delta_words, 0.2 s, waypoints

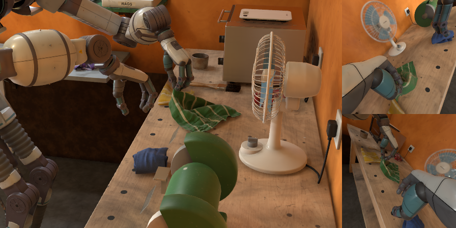R -110 623 1408, 6 100 4, 90 -7 44, 41, tips 22 27 153, 30 88 155, 6 89 154. L 26 646 1660, 0 100 -1, -76 1 65, 0, tips 22 -52 150, 30 -69 153, 6 -70 153. Base. Camera 1614, 0 42 91, 100 -1 0

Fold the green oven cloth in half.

R right 17 down 1 away 9 ccw 2 close 2t499500500i500498500m500498500 L right 0 open 1t501497499i500502499m500500500 B500500500
